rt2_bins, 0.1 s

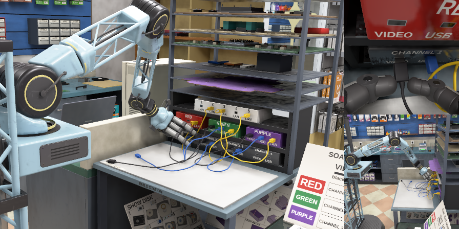R 904 248 53, 69 -16 -70, -9 -99 14, 13, tips 0 -18 158, 30 96 176, 0 18 161, -30 94 177. Base. Camera -443 -998 579, 71 67 -23, 69 -72 3

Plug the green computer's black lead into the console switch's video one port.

0 129 128 128 128 128 128 255 128 128 128 128 128 128 128 127 127 128 128 128 128 128 128
